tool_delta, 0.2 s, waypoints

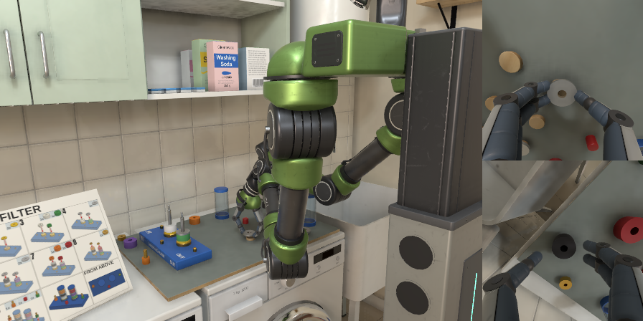R 102 483 1512, 0 100 0, -3 0 -100, 62, tips 0 -40 146, 12 39 147, -12 39 147. L 15 506 1183, 0 100 0, -89 0 46, 34, tips 0 26 144, 12 -26 146, -12 -24 146. Base. Camera 546, -1 21 98, 100 3 0

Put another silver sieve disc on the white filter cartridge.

R500500500500500500501t500499500i500500500m500500500 L524539465500500500485t500480493i500518494m500516495 B500500500
